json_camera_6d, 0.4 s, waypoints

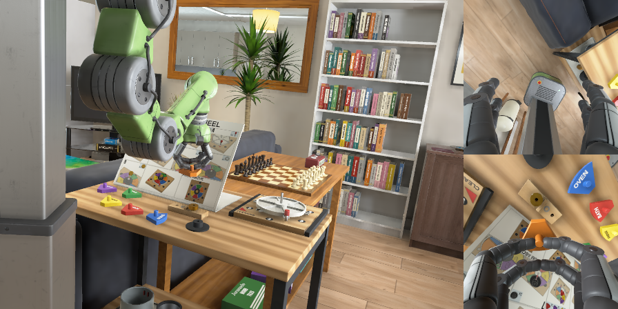R -128 38 1178, -17 90 40, -95 -3 -32, 6, tips 18 -12 130, 18 10 130, -18 6 129, -18 -6 129. L -647 -41 1043, -10 97 21, 89 -1 46, 126, tips 18 74 147, 18 -74 147, -18 -74 147, -18 74 147. Base. Camera 422, 9 -97 -20
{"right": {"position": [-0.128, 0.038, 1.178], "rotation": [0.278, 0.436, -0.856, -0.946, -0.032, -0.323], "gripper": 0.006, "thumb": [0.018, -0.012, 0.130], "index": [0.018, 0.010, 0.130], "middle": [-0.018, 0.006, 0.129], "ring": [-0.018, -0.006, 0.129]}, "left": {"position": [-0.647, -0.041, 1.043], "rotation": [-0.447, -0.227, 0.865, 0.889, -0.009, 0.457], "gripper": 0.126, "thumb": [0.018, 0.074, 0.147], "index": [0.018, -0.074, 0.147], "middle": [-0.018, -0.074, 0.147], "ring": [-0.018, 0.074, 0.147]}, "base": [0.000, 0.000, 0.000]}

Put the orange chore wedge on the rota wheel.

{"right": {"position": [-0.011, 0.050, 1.175], "rotation": [-0.296, 0.383, -0.875, -0.955, -0.146, 0.259], "gripper": 0.000, "thumb": [0.018, -0.003, 0.125], "index": [0.018, -0.004, 0.122], "middle": [-0.018, -0.007, 0.121], "ring": [-0.018, 0.006, 0.121]}, "left": {"position": [-0.647, -0.041, 1.043], "rotation": [-0.447, -0.227, 0.865, 0.889, -0.007, 0.457], "gripper": 0.126, "thumb": [0.018, 0.074, 0.147], "index": [0.018, -0.074, 0.147], "middle": [-0.018, -0.074, 0.147], "ring": [-0.018, 0.074, 0.147]}, "base": [0.000, 0.000, 0.000]}
